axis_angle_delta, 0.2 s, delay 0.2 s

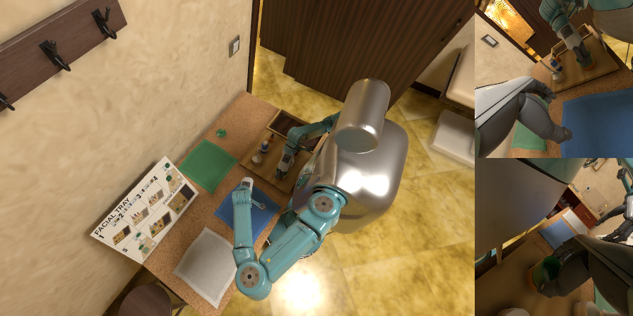R 229 -14 78, 0 0 -100, 3 100 0, 53, tips 16 11 124, 21 79 125, 4 79 125. L 329 200 163, 1 0 -100, -35 94 0, 70, tips 15 -4 125, 21 -89 126, 4 -90 125. Base. Camera 198 559 1223, 21 -41 -89, -88 -48 1

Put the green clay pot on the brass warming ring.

right position: 0.0 0.0 0.1; rotation: -0.92 0.38 0.08 0.2; gripper: 5.9; thumb: 0.0 -0.3 0.0; index: 0.0 0.3 0.0; middle: 0.0 0.3 0.0
left position: 0.1 0.0 0.0; rotation: 0.56 -0.22 0.79 0.1; thumb: 0.0 0.0 0.0; index: 0.0 0.0 0.0; middle: 0.0 0.0 0.0
